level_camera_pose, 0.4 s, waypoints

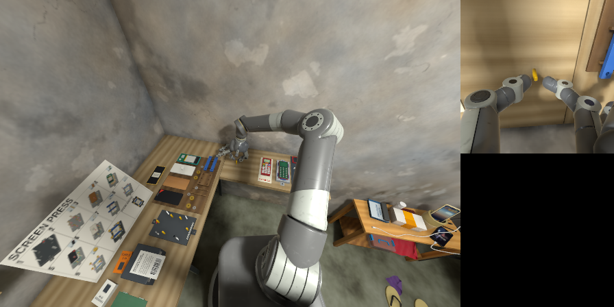R 41 769 651, -10 100 2, -96 -10 26, 16, tips 0 -21 176, 30 125 157, 0 18 178, -30 122 160. Base. Camera 831, 0 74 67, 100 0 0
R510692413490600502404490526016t500500500i500500500m500500500r500500500 B500500500

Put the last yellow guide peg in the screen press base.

R510697413490600502404490526005t500505500m500495500r500503497
